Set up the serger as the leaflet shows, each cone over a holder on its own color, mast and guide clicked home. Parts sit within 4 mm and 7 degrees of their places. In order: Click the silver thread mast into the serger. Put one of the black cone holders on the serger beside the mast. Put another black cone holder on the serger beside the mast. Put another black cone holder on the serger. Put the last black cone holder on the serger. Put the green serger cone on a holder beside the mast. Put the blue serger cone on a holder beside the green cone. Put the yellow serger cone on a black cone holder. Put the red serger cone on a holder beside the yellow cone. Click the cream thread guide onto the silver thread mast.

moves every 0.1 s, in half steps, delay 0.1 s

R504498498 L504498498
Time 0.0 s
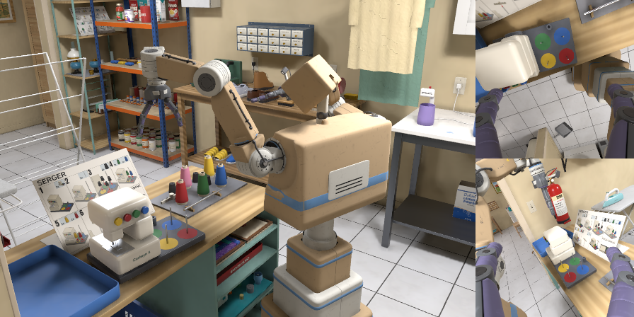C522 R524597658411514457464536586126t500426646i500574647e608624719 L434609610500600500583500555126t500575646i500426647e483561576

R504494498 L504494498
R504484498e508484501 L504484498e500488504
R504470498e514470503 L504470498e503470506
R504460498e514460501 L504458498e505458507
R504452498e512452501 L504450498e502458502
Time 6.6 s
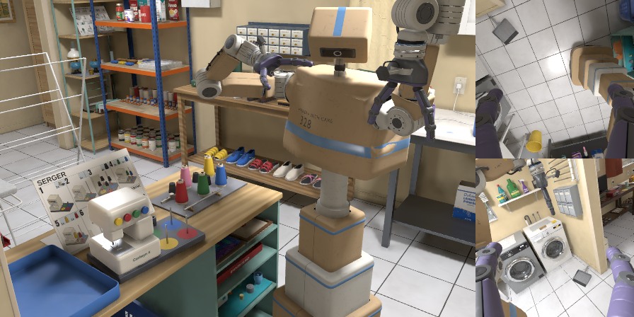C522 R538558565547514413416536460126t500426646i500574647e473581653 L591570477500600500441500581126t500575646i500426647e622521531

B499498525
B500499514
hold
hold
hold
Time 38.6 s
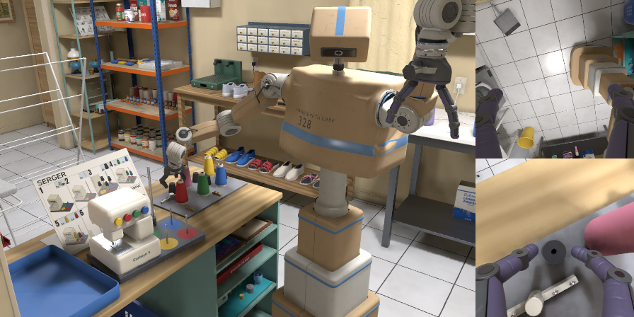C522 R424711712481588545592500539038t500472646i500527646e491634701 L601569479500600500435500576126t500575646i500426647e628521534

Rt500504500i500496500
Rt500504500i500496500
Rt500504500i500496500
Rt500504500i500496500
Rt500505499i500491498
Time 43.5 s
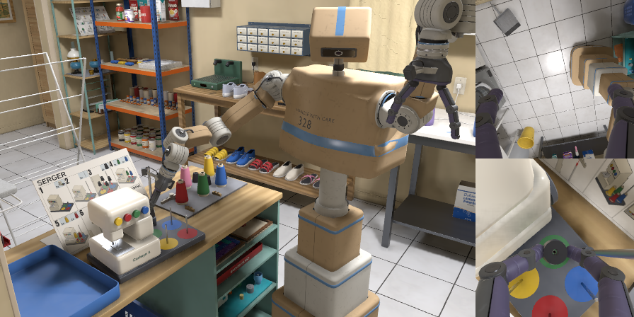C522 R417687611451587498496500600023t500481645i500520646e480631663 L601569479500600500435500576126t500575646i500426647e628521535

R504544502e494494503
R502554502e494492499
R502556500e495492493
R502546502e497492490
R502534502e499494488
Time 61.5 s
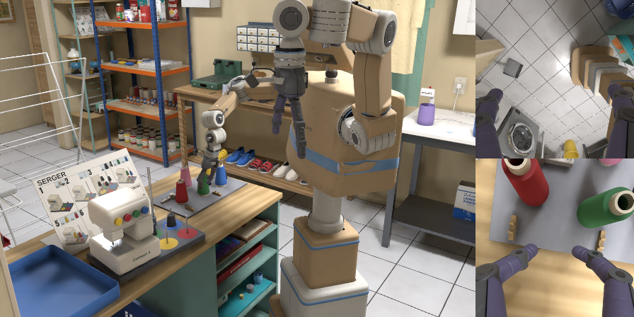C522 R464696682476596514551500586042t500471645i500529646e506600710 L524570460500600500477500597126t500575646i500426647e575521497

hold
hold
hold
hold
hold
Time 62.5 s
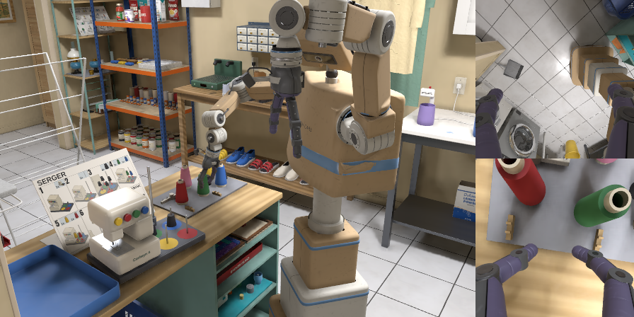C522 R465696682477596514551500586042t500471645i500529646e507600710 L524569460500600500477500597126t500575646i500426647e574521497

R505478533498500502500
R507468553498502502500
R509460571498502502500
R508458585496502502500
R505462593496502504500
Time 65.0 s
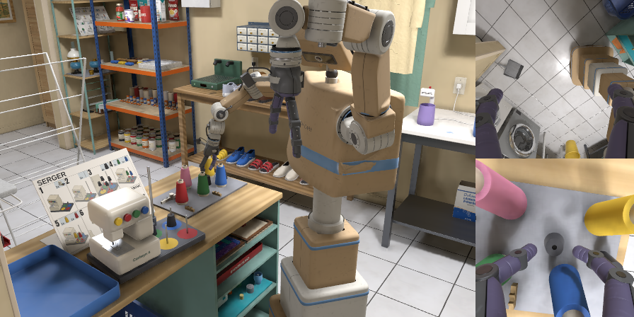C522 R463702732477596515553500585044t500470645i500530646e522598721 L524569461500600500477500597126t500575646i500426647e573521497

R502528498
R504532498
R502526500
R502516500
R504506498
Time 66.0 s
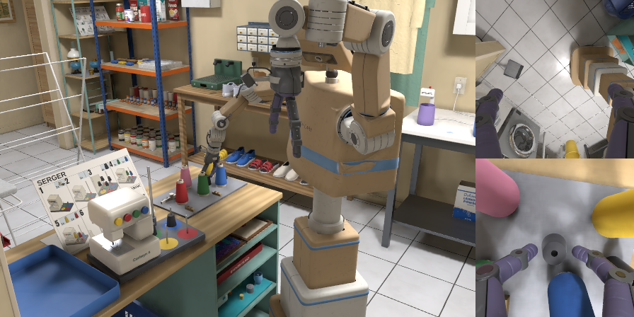C522 R463711732477596515553500585040t500472645i500528646e518604718 L524569461500600500477500597126t500575646i500426647e573521497

Rt500504501i500496501
Ri500496501
Rt500504500i500495500
Rt500505500i500494500
Rt500505500i500494500
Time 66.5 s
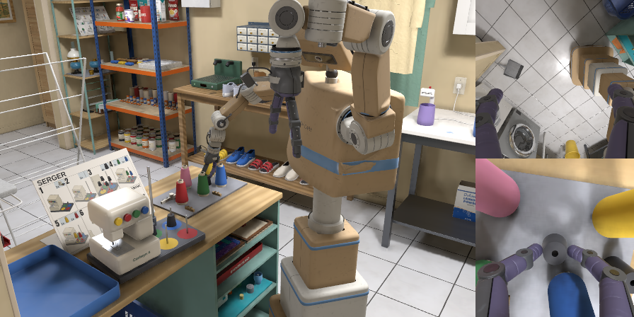C522 R463711732477596515553500585029t500477646i500523647e518604718 L524569461500600500477500597126t500575646i500426647e573521497

Rt500505498i500491497
Rt500517493i500473488
Rt500528486i500459476
Rt500531484i500457474
Rt500531484i500457474
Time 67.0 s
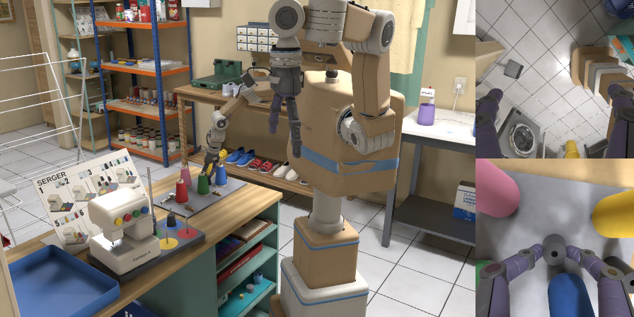C522 R463711732477596515553500585024t500480645i500520646e518604718 L524569461500600500477500597126t500575646i500426647e573521496

hold
hold
R495478491500496500500
R488460483500492500500
R477444470500490500500
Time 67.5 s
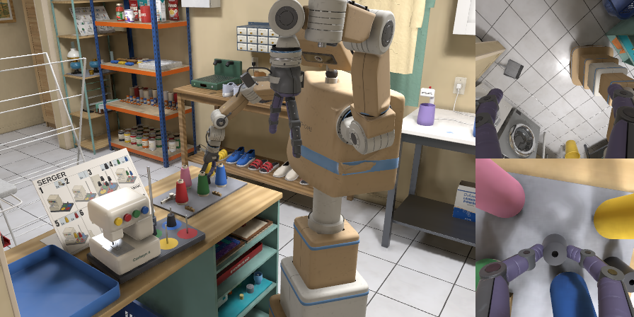C522 R462708731476596514551500586023t500480645i500520646e518603719 L524569461500600500477500597126t500575646i500426647e573521497

R466432456502484500500
R459426444502480500500e484472494
R458424434502478500500e481470490
R461428424500476500500e475478485
R466434416500476500500e470480481
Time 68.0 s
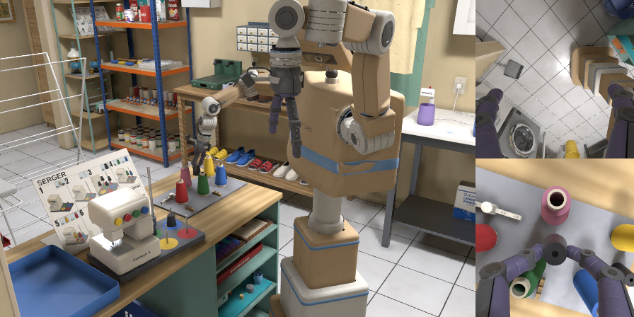C522 R451690717473596511535499593023t500480645i500520646e517596719 L524569461500600500477500597126t500575646i500426647e573521496

R477448409502476500500
R488460400502476500500
R496474395500478500500
R505484390500476500500
R509492388500476500500
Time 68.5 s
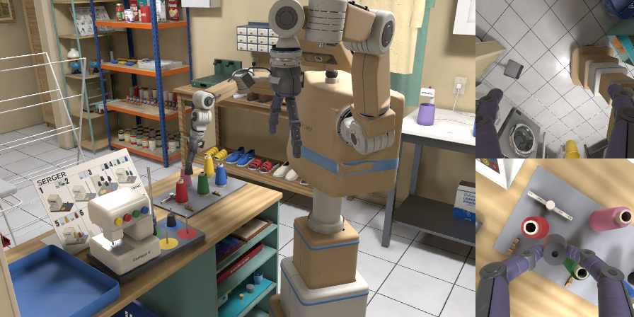C522 R446680690471596506514498599023t500480645i500520646e509592714 L524569460500600500477500597126t500575646i500426647e574521497

R511498391498478500500
R511502391498478498500
R513502393500478498500
R511502393500478500500e458502442
R511502391498478500500e458498436
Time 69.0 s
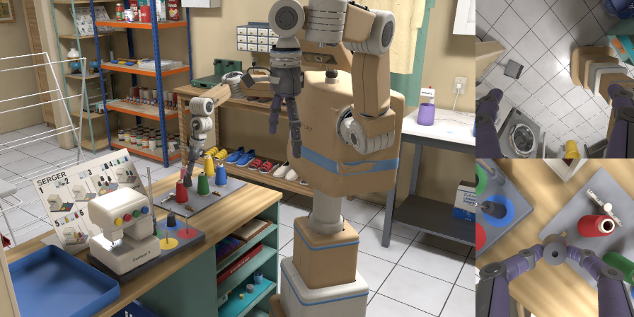C522 R448680659471596500492498600023t500480645i500520646e498593702 L524569460500600500477500597126t500575646i500426647e574521497

R511502393498478498500
R511504393498480498500
R509504392498480500500
R510504395498480500500
R509502404498482500500
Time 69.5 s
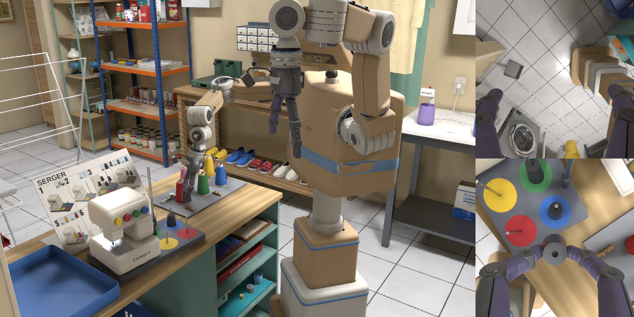C522 R450682629473596493472499596023t500480645i500520646e488594682 L524570460500600500477500597126t500575646i500426647e574521497

R508500416498484500500
R506500438498488500500
R504500462500492500500
R504500484
R502498498
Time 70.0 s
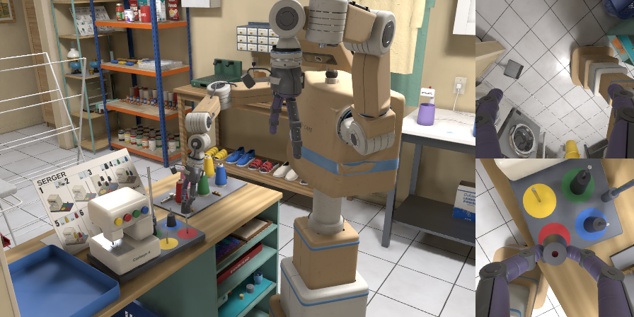C522 R451683611475596490461500592023t500480645i500520646e485596666 L524570460500600500477500597126t500575646i500426647e574521497

hold
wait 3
R504498504
R503498506
R501498506
hold
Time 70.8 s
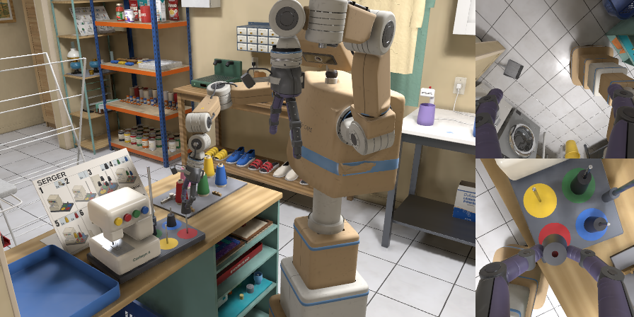C522 R451683611475596490461500592023t500480645i500520646e485596666 L524570460500600500477500597126t500575646i500426647e574521497

hold
hold
R502506500
R500516500
R502520502
R502520502
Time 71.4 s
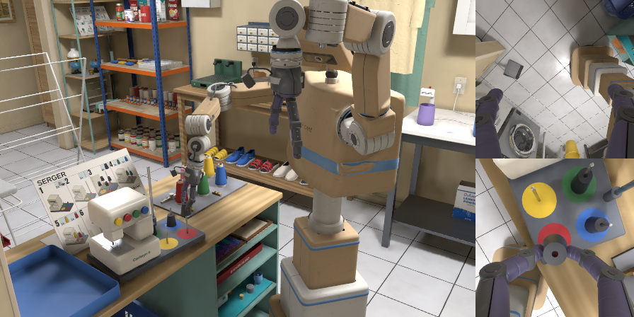C522 R451686611475596490461500592023t500480645i500520646e485597665 L524570460500600500477500597126t500575646i500426647e574521497

R502530502
R502542502
R502552502
R504558502
R502550502
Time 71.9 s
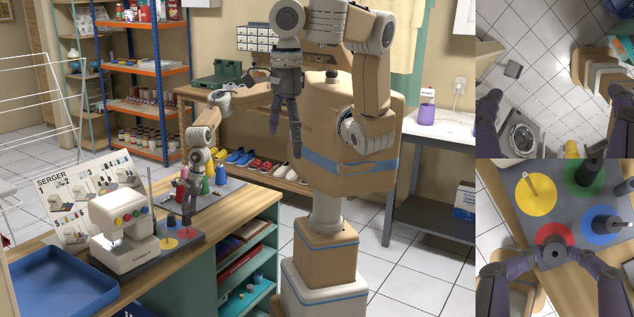C522 R451697611475596490461500592023t500480645i500520646e486603664 L524570460500600500477500597126t500575646i500426647e574521497

R502538502
R502526502
R502516502t500523490i500466483
R502506502t500508497i500487496
Rt500499500i500501500
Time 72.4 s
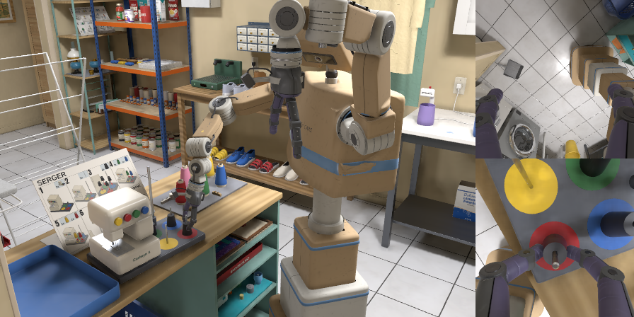C522 R451706611475596490461500592024t500480645i500520646e487609661 L524570460500600500477500597126t500575646i500426647e574521497

Rt500497500i500503500
Rt500496500i500504500
Rt500492500i500508500
R502498502t500494500
Ri500504500
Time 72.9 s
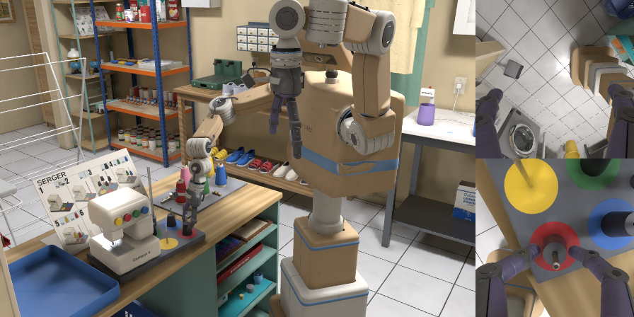C522 R451706611475596490461500592038t500472646i500527647e487610661 L524570460500600500477500597126t500575646i500426647e574521497

hold
Rt500500501
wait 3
R503480506500502500500
R507462515500506500500
R514452538500514500500
R522450558500524500500t500499500i500501500
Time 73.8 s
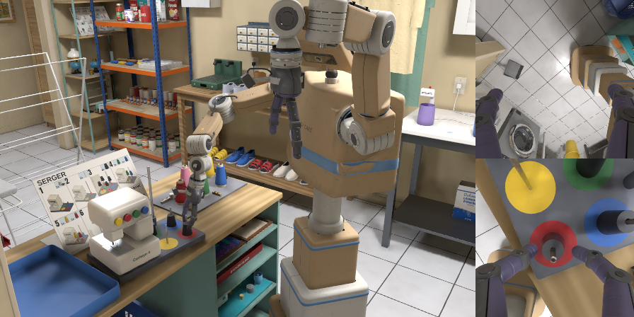C522 R451703612474596490463500593042t500471646i500529647e487607664 L524570460500600500477500597126t500575646i500426647e574521497

R527456575500532502500
R530468585502534500500
R527474589502536500500
R525480589502536500500
R525484589502536500500
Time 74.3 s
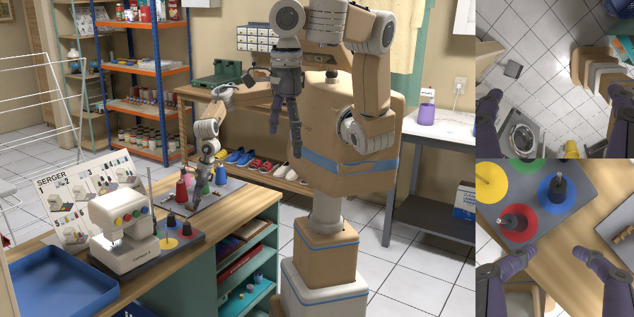C522 R458692633471596498491499600044t500470646i500530647e489602681 L524570460500600500477500597126t500575646i500426647e574521497

R525484593504536500500
R523486595504536500500
R521486595502536500500
R521486595502536502500
R519488596502534502500
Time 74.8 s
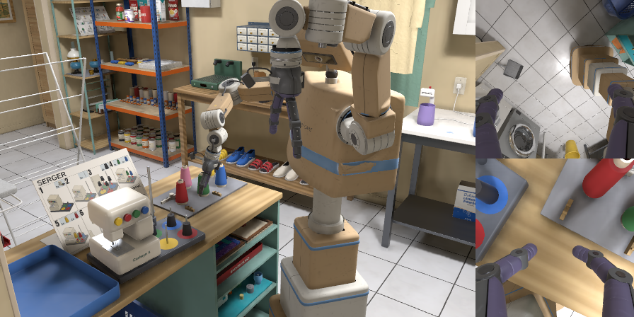C522 R464689659472596510525498597044t500470646i500530647e497599698 L524570460500600500477500597126t500575646i500426647e574521496

R517488596502534500500
R516488598502536500500
R517488596502536502500e542480544
R519488596502536502500e542480538
R517486596502536502500e545486537
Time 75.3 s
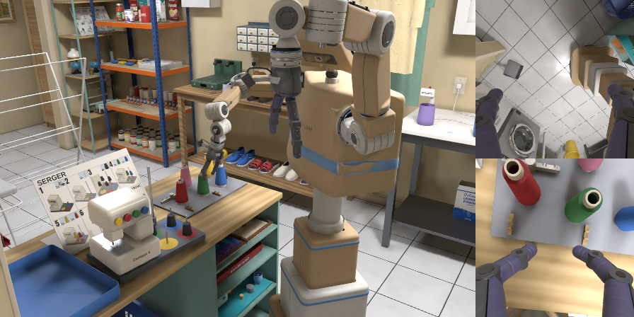C522 R469686685475595519556497583044t500470646i500530647e509595713 L524569460500600500477500597126t500575646i500426647e574521496

R517488594502536500500e541492530
R517490592504536500500
R517492590504536502500
R518498586502534502500
R517502588502536502500
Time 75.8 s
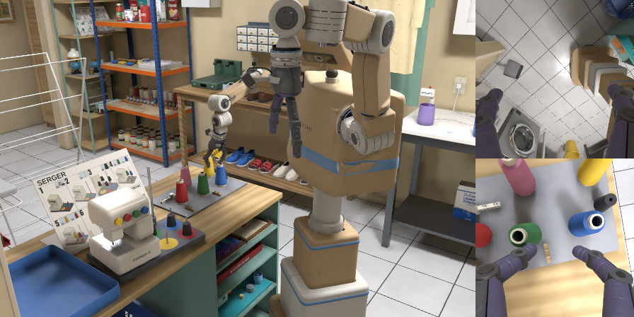C522 R474684711483594528581497559044t500470646i500530647e521593722 L524569460500600500477500597126t500575646i500426647e573521496

R516508582502536502500
R518518580502536502500
R518534578502534504500
R519544574504534504500
R516550564504532502500
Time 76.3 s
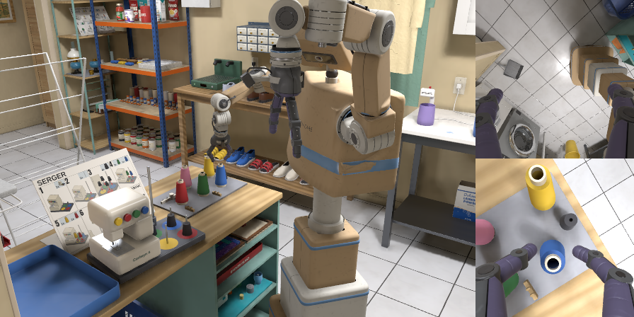C522 R478689735492594533596498528044t500470646i500530647e527593725 L524569461500600500477500597126t500575646i500426647e573521496

R513552552502528502500
R511540533502520502500
R508522517502512502500
R505508507
hold
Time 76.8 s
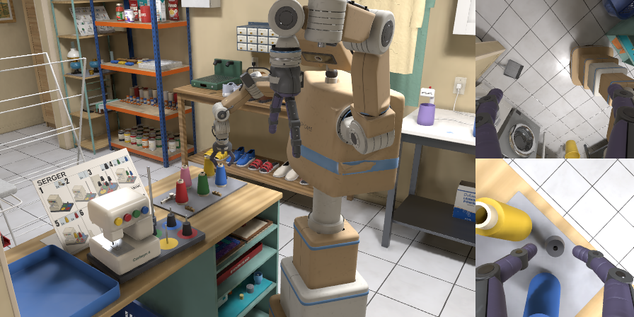C522 R481701748499593536600499506044t500470646i500530647e522598722 L524569461500600500477500597126t500575646i500426647e573521496

R502496498500500502500
hold
hold
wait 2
R502496496
R503496494
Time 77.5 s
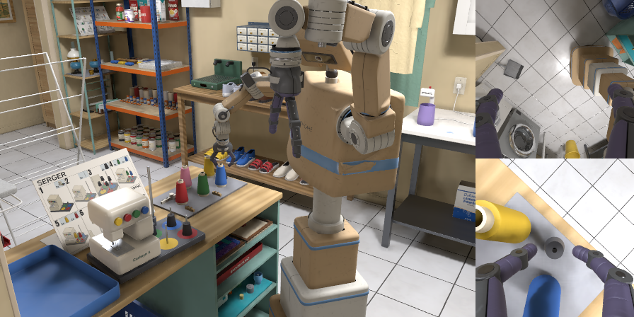C522 R481702748498593536600500505044t500470646i500530647e522598722 L524569461500600500477500597126t500575646i500426647e573521497

hold
hold
R502508498
R502520498
R504528498
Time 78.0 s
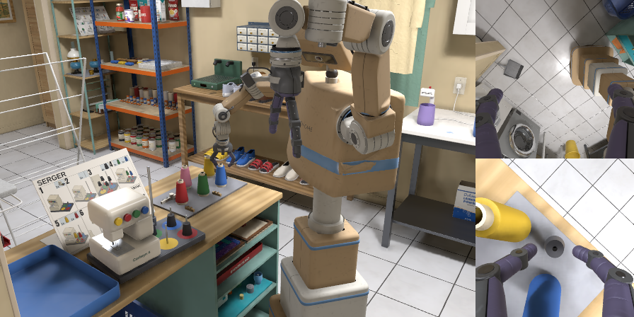C522 R481703747498593536600500505044t500470646i500530647e522599722 L524569461500600500477500597126t500575646i500426647e573521497

R504532498
R502526498
R502516498500500500500
hold
R502500498
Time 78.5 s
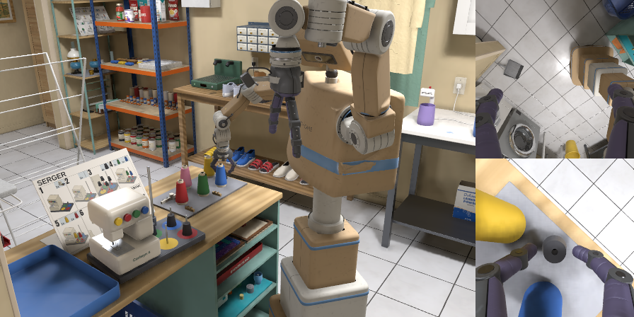C522 R482711747498593536600500505044t500470646i500530647e519604719 L524569461500600500477500597126t500575646i500426647e573521496

Rt500506500i500495500
hold
Rt500506500i500495500
Rt500506500i500495500
Rt500506500i500495500
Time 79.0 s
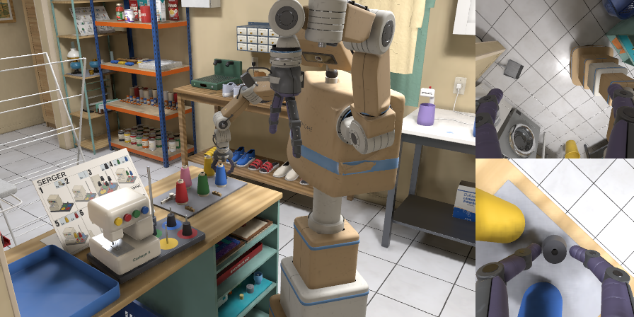C522 R482711747498593536600500505034t500476646i500526647e519604719 L524569461500600500477500597126t500575646i500426647e573521497

Rt500506500i500495500
Rt500506498i500492498
Rt500517492i500474489
Rt500527486i500460478
Rt500530484i500456474
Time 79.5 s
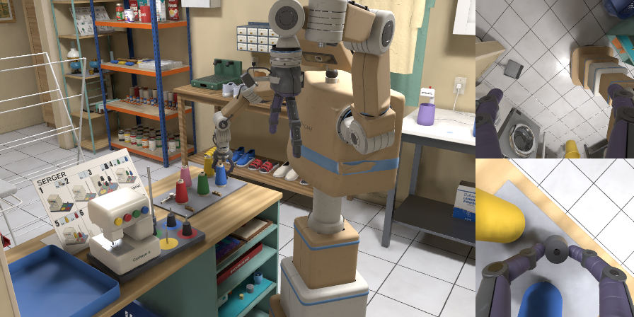C522 R482711747498593536600500505025t500481646i500522647e519604719 L524569461500600500477500597126t500575646i500426647e573521497

Ri500456474
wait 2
R494480495500496500500
R485462490500492500500
R472446483500484500500
R459434472500476500500
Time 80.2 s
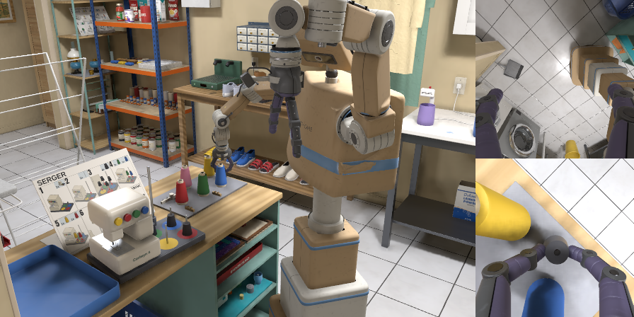C522 R480708746497593536600500508023t500482645i500522646e519602719 L524569461500600500477500597126t500575646i500426647e573521497

R452426461500472500500
R446426452500468500500
R449432443502466500500
R453438429502466500500
R460450420500466500500e473480485
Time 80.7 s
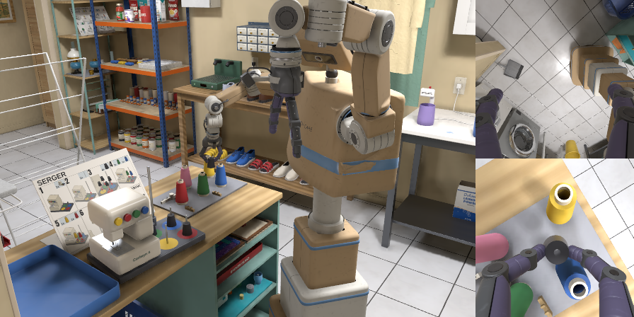C522 R466689735487593534593500536023t500482645i500522646e520595721 L524569461500600500477500597126t500575646i500426647e573521497

R467460412500466500500e474486483
R475468405500468500500e470492479
R480474402500468498500
R482480398500468500500
R486488398500470500500
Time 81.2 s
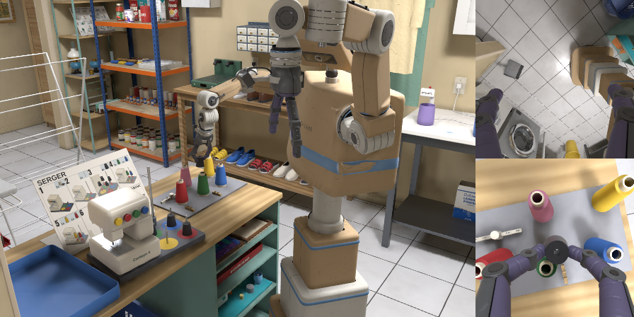C522 R456679710477593529577500564023t500482645i500522646e513591716 L524569461500600500477500597126t500575646i500426647e573521497

R488492398500470500500
R488494396498468500500
R488496394498468500500
R488498396500468498500
R486500398500466500500
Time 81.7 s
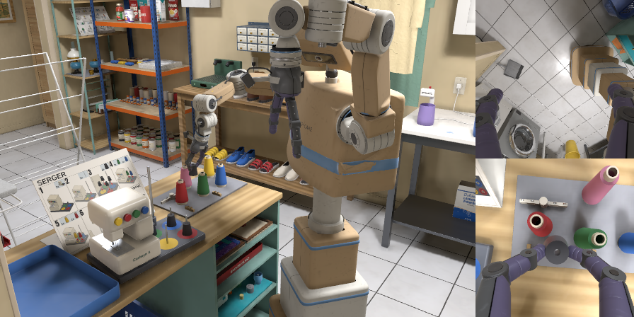C522 R451678682470593520555500584023t500482645i500522646e502592706 L524569460500600500477500597126t500575646i500426647e573521497

R484502396498466500500e460498440
R484502396498466500500
R484502398500466500500
R486504398500466500500
R486504400498466500500
